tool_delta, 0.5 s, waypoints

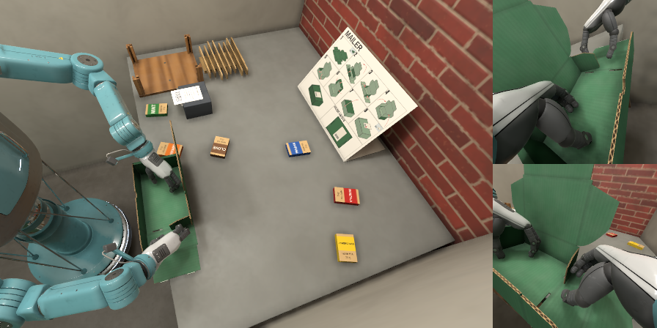R -197 802 208, -14 84 52, 88 -13 45, 39, tips 15 23 124, 21 76 125, 4 78 125. L -247 819 381, -5 99 -16, -92 2 39, 55, tips 15 -11 124, 21 -82 125, 4 -80 124. Base. Camera 1617, 4 87 50, 100 -5 0

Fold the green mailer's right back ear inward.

R544531533477500485496t500499501i500496500m500493500 L498504512498500500504t501500501i500500500m500493503 B500500500
